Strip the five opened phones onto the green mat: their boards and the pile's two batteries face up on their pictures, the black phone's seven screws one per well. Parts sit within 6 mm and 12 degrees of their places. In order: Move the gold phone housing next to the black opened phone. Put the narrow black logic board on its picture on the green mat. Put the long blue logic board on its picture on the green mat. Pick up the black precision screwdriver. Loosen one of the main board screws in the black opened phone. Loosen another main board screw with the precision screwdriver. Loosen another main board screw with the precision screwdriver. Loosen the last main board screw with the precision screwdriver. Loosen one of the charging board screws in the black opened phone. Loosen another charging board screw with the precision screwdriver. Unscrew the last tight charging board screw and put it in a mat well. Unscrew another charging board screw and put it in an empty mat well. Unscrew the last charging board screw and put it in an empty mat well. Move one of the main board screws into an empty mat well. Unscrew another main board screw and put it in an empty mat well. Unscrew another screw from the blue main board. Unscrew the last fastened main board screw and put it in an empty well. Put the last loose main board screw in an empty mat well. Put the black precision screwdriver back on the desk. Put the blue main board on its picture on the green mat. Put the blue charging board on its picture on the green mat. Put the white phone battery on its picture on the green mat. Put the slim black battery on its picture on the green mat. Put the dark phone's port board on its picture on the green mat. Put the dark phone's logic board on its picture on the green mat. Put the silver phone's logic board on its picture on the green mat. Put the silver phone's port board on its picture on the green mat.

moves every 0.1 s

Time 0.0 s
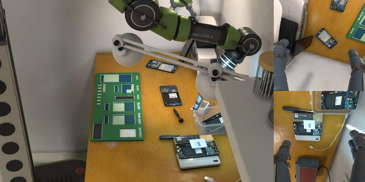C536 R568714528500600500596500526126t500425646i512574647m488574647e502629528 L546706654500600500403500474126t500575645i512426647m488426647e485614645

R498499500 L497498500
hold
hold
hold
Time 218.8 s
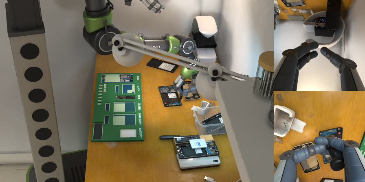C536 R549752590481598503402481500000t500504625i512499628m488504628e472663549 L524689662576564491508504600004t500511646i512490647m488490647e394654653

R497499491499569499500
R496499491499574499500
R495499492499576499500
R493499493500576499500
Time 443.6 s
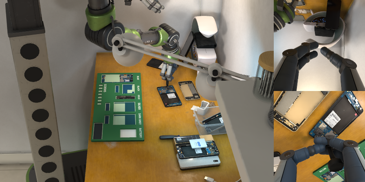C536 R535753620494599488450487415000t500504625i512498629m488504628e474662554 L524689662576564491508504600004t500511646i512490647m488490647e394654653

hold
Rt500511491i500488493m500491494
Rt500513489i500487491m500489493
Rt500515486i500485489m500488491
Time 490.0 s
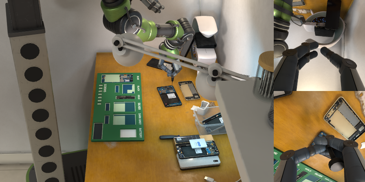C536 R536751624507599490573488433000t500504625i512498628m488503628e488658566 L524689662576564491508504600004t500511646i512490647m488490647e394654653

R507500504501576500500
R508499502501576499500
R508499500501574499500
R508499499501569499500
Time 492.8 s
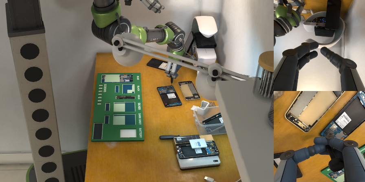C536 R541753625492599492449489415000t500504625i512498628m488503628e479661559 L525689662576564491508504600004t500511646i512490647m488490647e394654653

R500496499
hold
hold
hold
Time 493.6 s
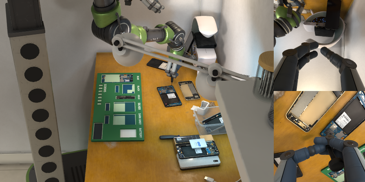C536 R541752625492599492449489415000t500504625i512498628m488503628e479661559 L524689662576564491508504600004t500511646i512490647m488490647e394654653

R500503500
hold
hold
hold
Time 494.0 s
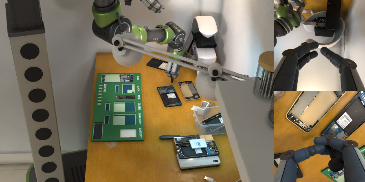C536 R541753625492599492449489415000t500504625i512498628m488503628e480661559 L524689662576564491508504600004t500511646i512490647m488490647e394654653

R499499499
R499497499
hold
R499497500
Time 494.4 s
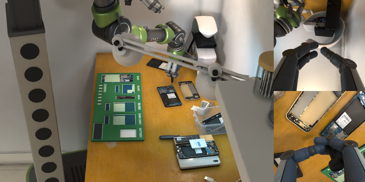C536 R541753625492599492449489415000t500504625i512498628m488503628e479661559 L525689662576564491508504600004t500511646i512490647m488490647e394654653

hold
R499498500
hold
hold
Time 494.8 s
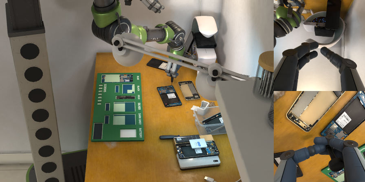C536 R541752625492599492449489415000t500504625i512498628m488503628e479661559 L524689662576564491508504600004t500511646i512490647m488490647e394654653

hold
R499500499
hold
R499502499
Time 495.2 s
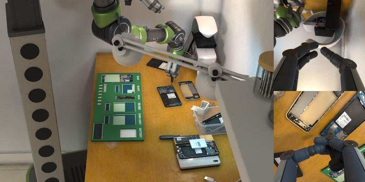C536 R541752625492599492449489415000t500504625i512498628m488503628e479661559 L525689662576564491508504600004t500511646i512490647m488490647e394654653

R499503499
hold
hold
hold
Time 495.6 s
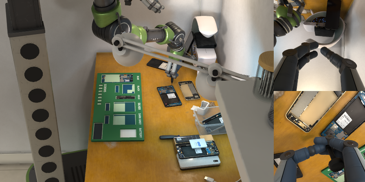C536 R541753625492599492449489415000t500504625i512498628m488503628e479661559 L524689662576564491508504600004t500511646i512490647m488490647e394654653

hold
hold
hold
hold
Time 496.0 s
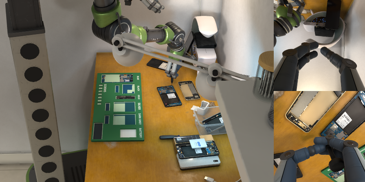C536 R541753625492599492449489415000t500504625i512498628m488503628e479661559 L524689662576564491508504600004t500511646i512490647m488490647e394654653

hold
hold
hold
hold
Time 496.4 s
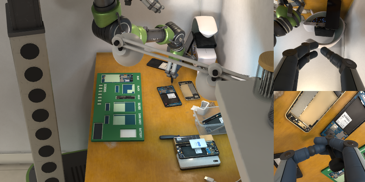C536 R541753625492599491449489415000t500504625i512498628m488503628e479661559 L524689662576564491508504600004t500511646i512490647m488490647e394654653

hold
R499501500
hold
hold
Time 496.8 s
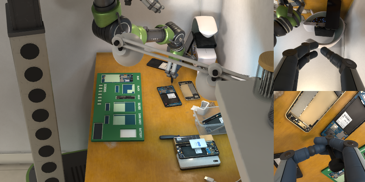C536 R541753625492599491449489415000t500504625i512498628m488503628e480661559 L524689662576564491508504600004t500511646i512490647m488490647e394654653

R499501499
hold
hold
hold
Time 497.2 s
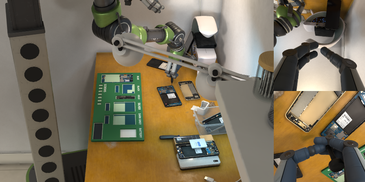C536 R541753625492599491449489415000t500504625i512498628m488503628e480661559 L524689662576564491508504600004t500511646i512490647m488490647e394654653

hold
hold
hold
hold
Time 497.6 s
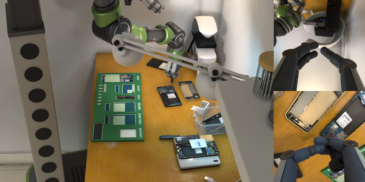C536 R541753625492599491449489415000t500504625i512498628m488503628e480661559 L524689662576564491508504600004t500511646i512490647m488490647e394654653

hold
hold
hold
R497501501500481500500
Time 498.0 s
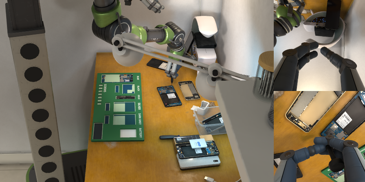C536 R541753625492599491449489415000t500504625i512498628m488503628e480661559 L524689662576564491508504600004t500511646i512490647m488490647e394654653

R495501502500462501500
R492501503500444501500
R491501502501434501500
R489501500501428500500
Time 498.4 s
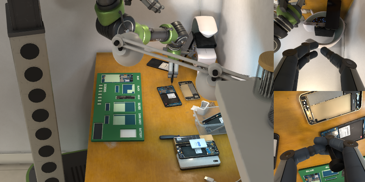C536 R538753626499599487509487401000t500504625i512498628m488503628e483660561 L524689662576564491508504600004t500511646i512490647m488490647e394654653

R489501498501424501500
R489501495501423501500
R490500493501423502500
R492500490501423502500
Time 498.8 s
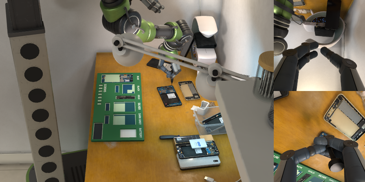C536 R535753624509599491583487445000t500504625i512498628m488503628e488658566 L524689662576564491508504600004t500511646i512490647m488490647e394654653

R494500489500423502500
R497501488500423501500
R499501488499423501500
R501501488499423501500
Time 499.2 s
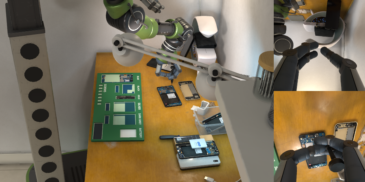C536 R535753621513599502595487530000t500504625i512498628m488503628e491656570 L524689662576564491508504600004t500511646i512490647m488490647e394654653

R504500489499423501500
R506501490499424501500
R508501493498424500500
R509501495498423500500
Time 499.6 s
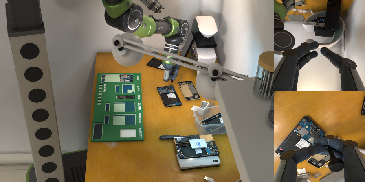C536 R537753618507599511536488592000t500504625i512498628m488503628e489656572 L524689662576564491508504600004t500511646i512490647m488490647e394654653

R510500497499423500500
R510500499499423500500
R510501501499423499500
R509501504499423499500
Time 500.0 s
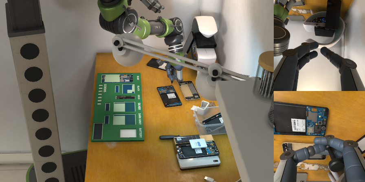C536 R541753619496599512451488586000t500504625i512498628m488503628e485658569 L524689662576564491508504600004t500511646i512490647m488490647e394654653

R508501506500422499500
R506501508500422499500
R504501509500423499500
R502500509501426498500
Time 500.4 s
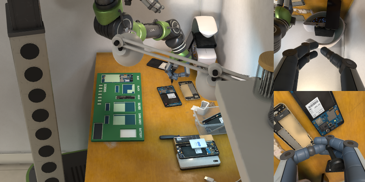C536 R542753621487599504402487515000t500504625i512498628m488503628e481660563 L524689662576564491508504600004t500511646i512490647m488490647e394654653

R500500509501431498500
R499500508501437498500
R498500506501455498500
R498501502501475499500
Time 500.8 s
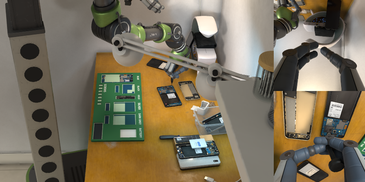C536 R542753624489599496413488451000t500504625i512498628m488503628e479661560 L524689662576564491508504600004t500511646i512490647m488490647e394654653

R498499499
R498498499
R499495499
R500492500
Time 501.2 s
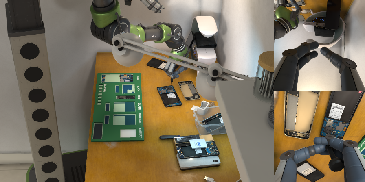C536 R542752624489599496416488448000t500504625i512498628m488503628e478661559 L524689662576564491508504600004t500511646i512490647m488490647e394654653

R500492500
hold
hold
hold
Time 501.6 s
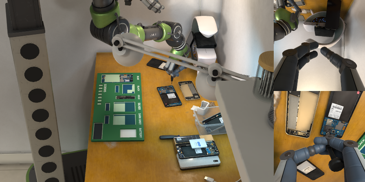C536 R542751624489599496416489448000t500504625i512498628m488503628e478661559 L524689662576564491508504600004t500511646i512490647m488490647e394654653

R498494499
R495490499500503500500
R482489497500516500500
R467491495500533499500
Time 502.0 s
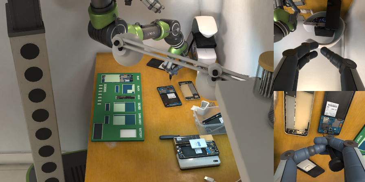C536 R539748623488599497411488456000t500504625i512498628m488503628e476662557 L525689662576564491508504600004t500511646i512490647m488490647e394654653

R454494494500547498500
R449496494500555497500
R445497494500560497500
R443498494500563497500
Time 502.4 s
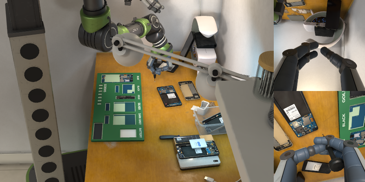C536 R521747621491600504402491517000t500504625i512498628m488503628e469663552 L524689662577564491508504600004t500511646i512490647m488490647e394654653

R441499493499564498500
R439499493499565498500
R438499493498565499500
R438499493498565500500
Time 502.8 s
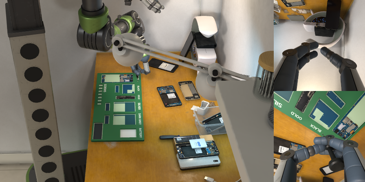C536 R501747619499600507441494580000t500504625i512498628m488503628e467663551 L524689662576564491508504600004t500511646i512490647m488490647e394654653

R438499493500565501500
R437499492504565502500
R438499492504564503500
R439499492502564505500
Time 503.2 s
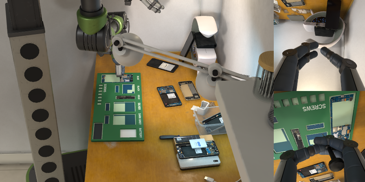C536 R481746617505599510511490599000t500504625i512498628m488503628e466663549 L524689662576564491508504600004t500511646i512490647m488490647e394654653

R440498494497564506500
R439499494494564507500
R448502496493554506500
R460506497496540505500
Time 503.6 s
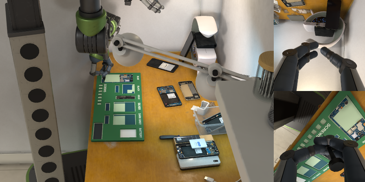C536 R462747615505600500572497569000t500504625i512498628m488503628e465663546 L524689662576564491508504600004t500511646i512490647m488490647e394654653

R477508498498523504500
R489509499
R496506500501504502500
hold
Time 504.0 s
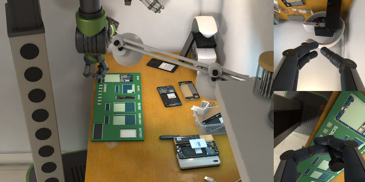C536 R458749614502600499581499558000t500504625i512498628m488503628e465663545 L524689662576564491508504600004t500511646i512490647m488490647e394654653

hold
hold
hold
hold
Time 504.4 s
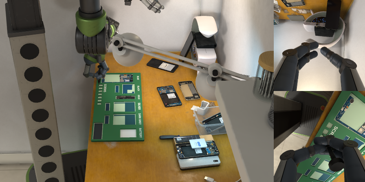C536 R458749615502600499581499558000t500504625i512498628m488503628e465663545 L524689662576564491508504600004t500511646i512490647m488490647e394654653

R500500500
hold
hold
R501504501
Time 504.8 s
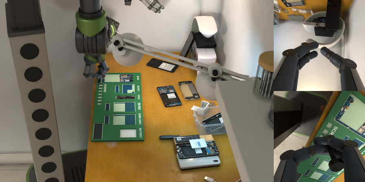C536 R458749615501600499581499558000t500504625i512498628m488503628e465663545 L524689662576564491508504600004t500511646i512490647m488490647e394654653

R501508501
R502510501
R502509500
R504505500
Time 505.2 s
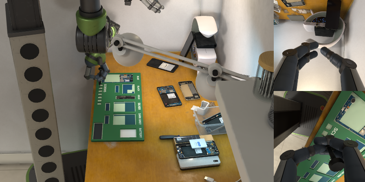C536 R459753615501600499581499558000t500504625i512498628m488503628e465663547 L524689662576564491508504600004t500511646i512490647m488490647e394654653

R505502500
hold
R503500500
R503499500
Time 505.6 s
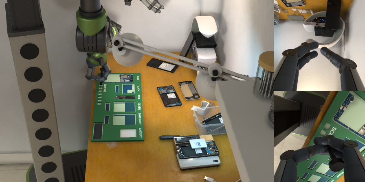C536 R460753615501600499581499558000t500504625i512498628m488503628e465663547 L524689662576564491508504600004t500511646i512490647m488490647e394654653

R503498500
R503497500
R503495499
R503493499
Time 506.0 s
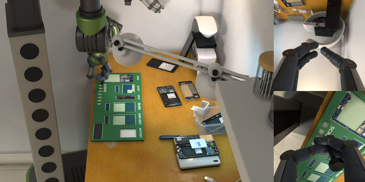C536 R461752615501600499581499558000t500504625i512498628m488503628e465663547 L524689662576564491508504600004t500511646i512490647m488490647e394654653

R503491499
R502493499
hold
hold
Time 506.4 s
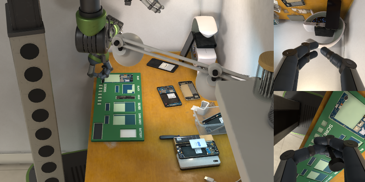C536 R462750615501600499581499558000t500504625i512498628m488503628e465663546 L524689662576564491508504600004t500511646i512490647m488490647e394654653

hold
Lt500501500
Lt500509503i500491503m500491503
Lt500530506i500471506m500471506
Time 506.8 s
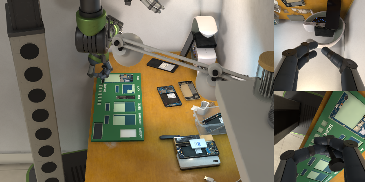C536 R462750615501600499581499558000t500504625i512498628m488503628e465663546 L524689662576564491508504600015t500517648i512485649m488485648e394654653

Lt500546503i500451503m500450503
Lt500552496i500451497m500448497
Lt500536494i500463494m500464494
Lt500519495m500482495
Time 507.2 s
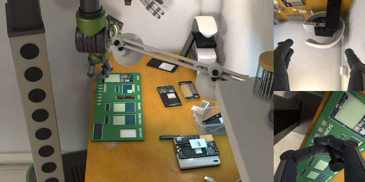C536 R462750615501600499581499558000t500504625i512498628m488503628e465663546 L524689662576564491508504600124t500571647i512431648m488430648e394654653

R500499500m500489492
Rt500513487
R501499500500502499500 Lt500496500i500503500m500503500
R509499500500512499500 Lt500488500i500512500m500511500
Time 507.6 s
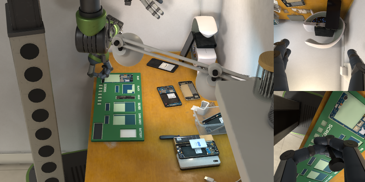C536 R462750615502600499582499557000t500504625i512498628m488503628e465663546 L524689662576564491508504600126t500572646i512429647m488429647e394654653

R519497501500525499500 Lt500488500m500511500
R532496502500540499500t500514487 Lt500489499i500509499m500510499
R540495503500551498500 Lt500489499i500509499m500510499
R546494504500557498500 Lt500489500i500510500m500510500
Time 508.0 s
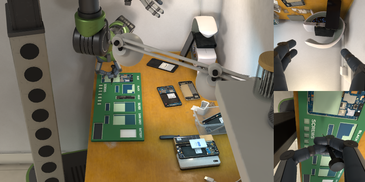C536 R473748616503600498599498514000t500504625i512498628m488503628e464663543 L524689662577564491508504600095t500556645i512443647m488444647e394654653

R547494504500559498500 Lt500488500i500511500m500511500
R547494503500560498500 Lt500487495i500512499m500512498
R547495504499560498500 Lt500488491i500511495m500511494
R549496505499560498500 Lt500486485i500512489m500512488
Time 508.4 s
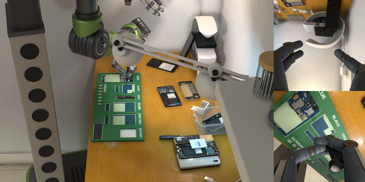C536 R489747618501600495584496447000t500504625i512498628m488503628e462663540 L524689662576564491508504600064t500540639i512458644m488459643e394654653

R550497505500560499500 Lt500488488i500513485m500512486
R552499505501560499500 Lt500489493i500511489m500511490
R553500505502560499500 Lt500490497i500510494m500511495
R553501505502560499500 Lt500494500i500510499m500510499
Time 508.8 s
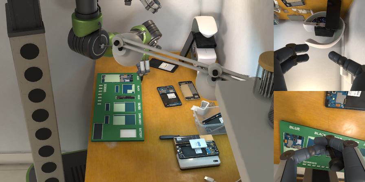C536 R507746619497600495529496404000t500504625i512498628m488503628e462663541 L524689662576564491508504600035t500525629i512473631m488474631e394654653

R552502506502559498500 Lt500495500i500505500m500505500
R549503506502557498500 Lt500497500i500505500m500505500
R543505506501551497500 Lt500497499i500502499m500502499
R530508504501535498500 Lt500493497i500505498m500505498
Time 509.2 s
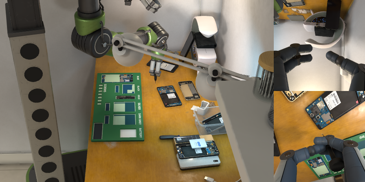C536 R523748621496600499465497406000t500504625i512498628m488503628e464663544 L524689662576564491508504600025t500521629i512479630m488479630e394654653

R517512502501518498500 Lt500498499i500502499m500502499
R506512500 Lt500496498i500504499m500504499
R502510500 Lt500503502i500500501m500499501
R500505500 Li500499501
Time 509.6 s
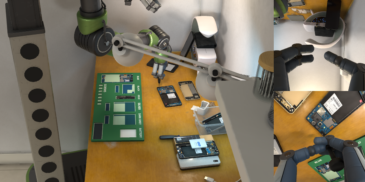C536 R526752622497600500456499410000t500504625i512498628m488503628e466663546 L524689662576564491508504600021t500519628i512481630m488482630e394654653

hold
hold
hold
R498501499
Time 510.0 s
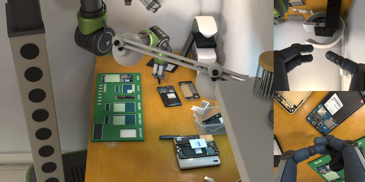C536 R526752622498600500457499410000t500504625i512498628m488503628e466663547 L524689662576564491508504600024t500521630i512480630m488480630e394654653

R497502499499500499500
R497504499
R498504499
R499503499
